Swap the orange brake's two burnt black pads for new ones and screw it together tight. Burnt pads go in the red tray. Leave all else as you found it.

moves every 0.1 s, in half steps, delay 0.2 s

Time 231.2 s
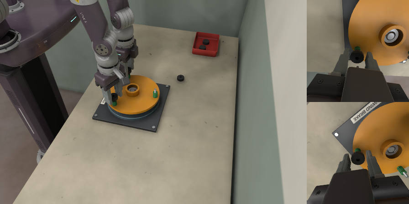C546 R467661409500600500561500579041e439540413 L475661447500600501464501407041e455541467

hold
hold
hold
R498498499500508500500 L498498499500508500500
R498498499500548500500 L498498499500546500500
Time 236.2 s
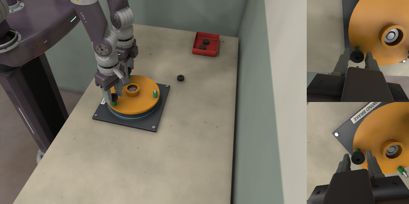C546 R467661409500600500561500579041e440540413 L475661447500600500463500407041e455541467

L498498501
hold
hold
R498498499500508500500 L498498499500508500500
R498498499500546500500 L498498499500546500500
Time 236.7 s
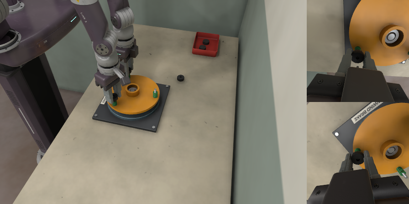C546 R467661409500600500561501579030e439540413 L475661447500600500464500407031e455541467

R498498501500590500500 L498498499500590500500
R498498501500612500500 L498498499500612500500
R499498502498614499500 L498498499500614500500
R499498502498614499500 L498498499500614500500
R499498502498616499500e503500503 L498498499500616500500e496504505
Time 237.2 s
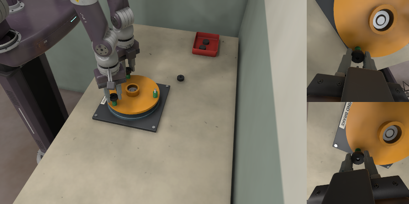C546 R467661409500600500593500537030e439540413 L475661447500600500421500438031e455541467

R499498502498616499500 L498498499500616500500
R500498500498616499500 L498498499500616500500
R500498500500616500500 L498498499500616500500
R500498500498616499500 L498498499500616500500
R500498500498614499500 L498498499500614500500
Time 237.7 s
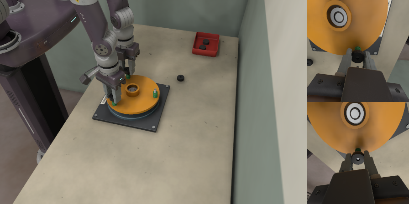C546 R467661409500600500572500430030e440540413 L475661447500600500411500546031e455541468

R502498501498614499500 L500498500500614500500
R502498501498616499500 L500498500500616500500
R502498501498616499500 L500498500500616500500
R500498500498616499500 L500496500500616500500
R501498498498608499500 L500496500500608500500
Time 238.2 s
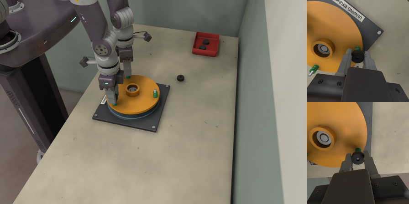C546 R467661409500600500476500403030e440540413 L475661447500600500495500600031e455541468

R501498498498568499500 L500496500500568500500
R501498498498526499500 L498496499500526500500
hold
hold
R501498498498500499511 L498496499500500500510
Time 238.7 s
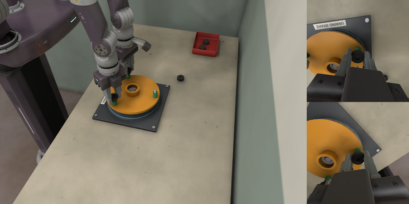C546 R467661409500600501424500435030e439540413 L475661447500600500554500584031e455541468

hold
hold
L498500501
R498498501500492500500 L498500501500492500500
R498498501500454500500 L499498502500456500500
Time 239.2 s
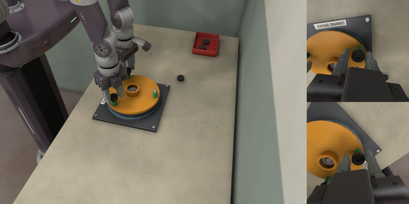C546 R467661409500600500424500435041e439540413 L475661447500600500554500584041e455541468

R498498501500414500500 L499498502500414500500
R498498501500392500500 L498498501500392500500
R498498501500388500500 L498500501500388500500
R498498501500388500500 L498498501500388500500
R499498502500386500500 L498498501500386500500
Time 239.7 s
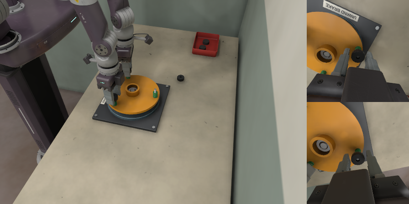C546 R467661409500600500475500403041e439540413 L475661447500600500496500600041e455541468

R499498502500388500500 L498498501500388500500
R498498501500388500500 L499500502500390500500
R498498499500388500500 L499500502500388500500
R498498499500388500500 L498498501500388500500
R499500502500388500500 L498498501500386500500
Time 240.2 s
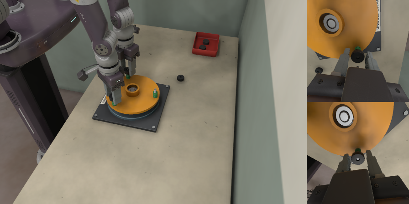C546 R467661409500600500569500428041e439540413 L475661447500600500413500550041e455541468

R498500501500388500500 L498498499500388500500
R498498501500388500500 L498498499500388500500
R498498499500388500500 L498498501500388500500
R499498502500386500500 L498498501499386502500
R499498502500390500500 L499498502499390502500
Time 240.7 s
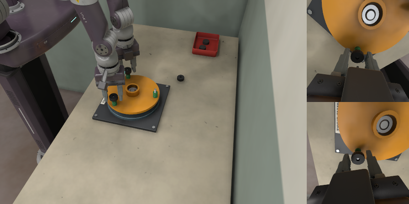C546 R467661409500600500598500521041e439540413 L475661447500600500412500452041e455541468

R498498501502388501500 L499500502500388500500
R498498499502396501500 L498500501500396500500
R498498499501434498500 L498498501500434500500
R499498502501474498500 L498498501500474500500
hold
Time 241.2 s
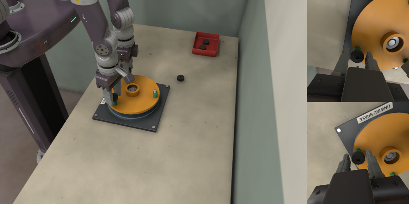C546 R467661409499600500539500592041e440540413 L475661447500600500489500401041e455541468

R499498502500500500460 L498498501500500500460
hold
hold
hold
R498498499500508500500 L500498500500508500500
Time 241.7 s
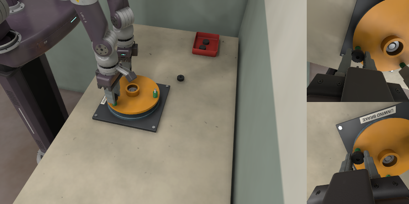C546 R467661409500600500534500594030e440540413 L475661447500600500494500400031e455541468

R498498499500546500500 L500498500500546500500
R498498499500586500500 L500498500498586499500
R498498501498608499500 L500498500500608500500
R498498501498612499500 L500498500500612500500
R498498501500612500500 L500498500498614499500
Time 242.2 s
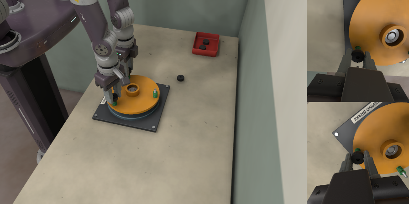C546 R467661409500600500569500572030e439540413 L475661447500600500455500411031e455541468

R499498502500612500500 L498498499498614499500
R499498502500612500500 L498498499500612500500
R499498502500612500500 L498498499500612500500
R499498502500612500500 L498498499498614499500
R499498502500612500500 L498498499500614500500
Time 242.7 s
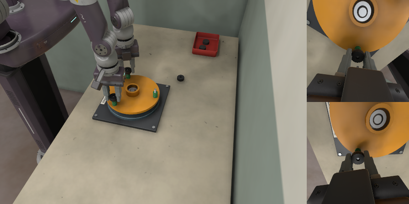C546 R467661409500600500599500490030e439540413 L475661447500600501402500481031e455541468

R499498502500614500500 L498498499500614500500
R500498500500614500500 L498498499500612500500
R502498501500612500500 L498498499500610500500
R502498501500612500500 L498498499500612500500
R502498501500612500500 L498498499500614500500
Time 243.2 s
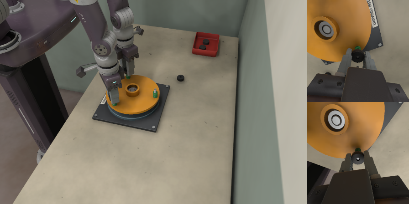C546 R467661409500600500534500406030e439540413 L475661447500600500440500580031e455541468

R502498501500612500500 L498498499500614500500
R502498501500612500500 L498498499500612500500
R501498498500604500500 L498496499500604500500
R501498498500568500500 L498496499500568500500
hold
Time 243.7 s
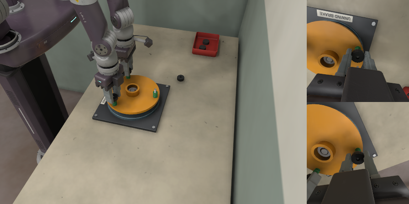C546 R467661409500600500439500421030e439540413 L475661447500600500536500593031e455541468

R501498498500506500500
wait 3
R501498498500498500500
hold
L498494499
hold
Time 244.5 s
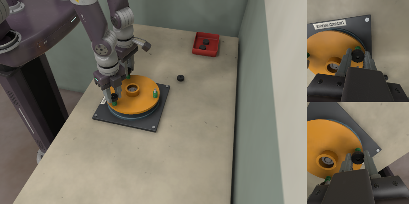C546 R467661409500600500424500435030e439540413 L475661447500600500554500584031e455541468

hold
R501498498500498500511 L498494499500500500510
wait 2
R498498501500500500500
R498498501500476500500 L498500501500476500500
R498498501500432500500 L498498501500434500500
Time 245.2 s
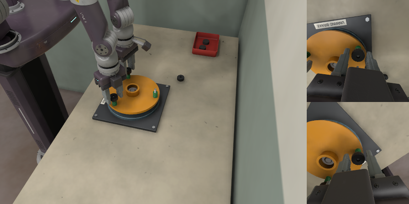C546 R467661409500600500424500435041e439540413 L475661447500600500554500584041e455540468

R498498501500400500500 L498498501500400500500
R499498502500390500500 L498498501500390500500
R499498502500388500500 L498500501500388500500
R498498501500388500500 L499498502500388500500
R498498501500388500500 L499498502500388500500
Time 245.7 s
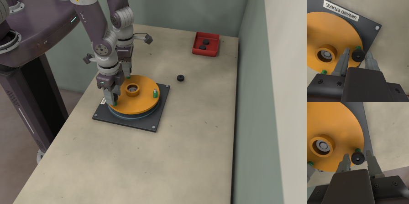C546 R467661409500600500475500403041e439540413 L475661447500600500496500600041e455540468

R498498499500388500500 L498498501500388500500
R498498499500388500500 L498498501500388500500
R498498501500388500500 L498498499500388500500
R499498502500388500500 L498498499500388500500
R499498502500388500500 L498500501500388500500
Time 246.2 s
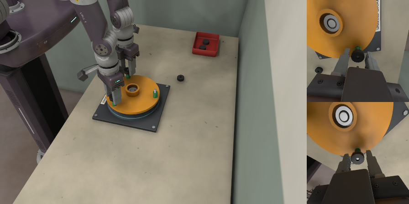C546 R467661409500600500569500428041e439540413 L475661447500600500413500549041e455540468

R498500501500388500500 L499500502500388500500
R498500501500388500500 L499498502500388500500
R498498499500390500500 L498498501500390500500
R500498500500388500500 L498498501498388499500
R499498502500388500500 L498498501498388499500
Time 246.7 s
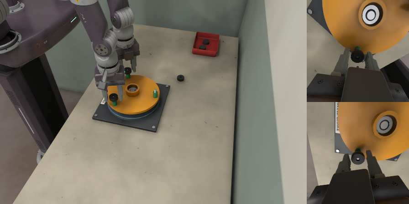C546 R467661409500600500598500520041e440540413 L475661447500600500412500453041e455541468

R498498501500388500500 L498498501500388500500
R498498501500412500500 L498498501500412500500
R498498499500456500500 L500498500500456500500
R499498502500488500500 L500498500500488500500
hold
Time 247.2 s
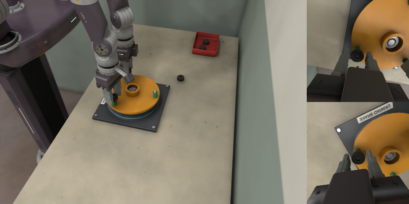C546 R467661409500600500545500589041e440540413 L475661447500600500482500402041e455541468

R498498501500500500460 L498500501500500500460
hold
hold
hold
R498498499500524500500 L498498499498524499500
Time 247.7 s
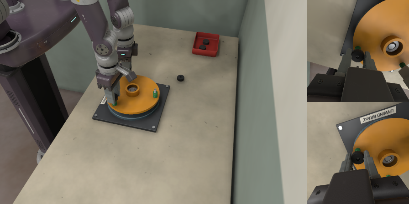C546 R467661409500600500534501594030e440540413 L475661447500600501494501400031e455541468

R498498499500568500500 L498498499498568499500
R498498501500600500500 L499498498498600499500
R498498501500612500500 L499498498498612499500
R498498501498614499500 L499498498498614499500
R499498502498612499500 L499498498500612500500
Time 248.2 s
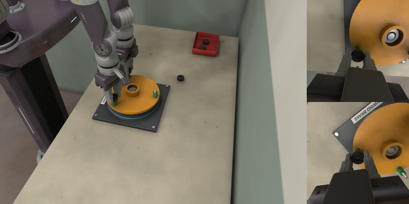C546 R467661409500600500561500579030e440540413 L475661447500600501464501407031e455541468

R499498502498612499500 L499498498500612500500
R499498502500612500500 L499498498499612502500
R499498502500612500500 L499498498499612502500
R499498502498612499500 L499498498499612502500
R499498502498614499500 L499498498499614502500
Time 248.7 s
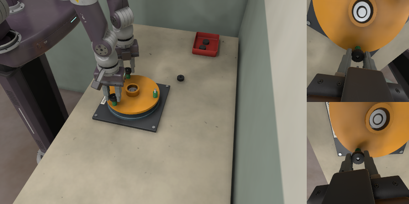C546 R467661409500600500598500479030e439540413 L475661447500600501400500492031e455541468

R500498500500612500500 L499498498499612502500
R502498501500612500500 L499498498499610502500
R502498501498612499500 L499498498500612500500
R502498501498612499500 L498498499500612500500
R502498501498612499500 L498498499500612500500
